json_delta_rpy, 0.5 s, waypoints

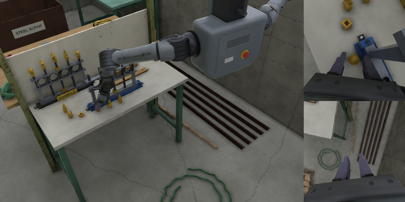R 460 -347 374, 22 14 -97, 54 -84 0, 27. L 446 604 46, 19 42 -88, 91 -41 0, 47. Base. Camera -948 843 1260, 68 -31 -66, -45 -89 -5

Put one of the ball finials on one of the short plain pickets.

{"right": {"position": {"x": 0.1, "y": 0.0, "z": 0.1}}, "left": {"position": {"x": 0.9, "y": 1.6, "z": -4.5}, "rotation": {"roll": 0.0, "pitch": 0.0, "yaw": 0.5}, "grip": 0.08}, "base": {"forward": 0.0, "left": 0.1, "turn_left": 0.0}}
